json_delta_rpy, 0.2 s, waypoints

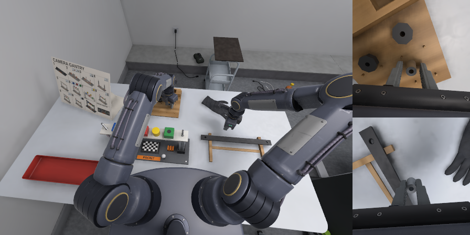R 422 -283 84, 0 0 -100, 92 -39 0, 18. L 612 47 31, -1 0 -100, -61 -79 1, 34. Base. Head 0 58. Camera 43 -1 789, 53 0 -85, 0 -100 0

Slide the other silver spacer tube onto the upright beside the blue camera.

{"right": {"position": {"x": -0.3, "y": -0.4, "z": 0.5}, "rotation": {"roll": 0.4, "pitch": -0.2, "yaw": 0.4}, "grip": 0.07}, "left": {"position": {"x": 0.2, "y": 0.1, "z": 0.4}, "rotation": {"roll": 0.4, "pitch": -0.2, "yaw": -0.7}, "grip": 0.07}, "base": {"forward": -0.8, "left": -0.1, "turn_left": 0.0}, "head": {"pan": 0.0, "tilt": -0.1}}
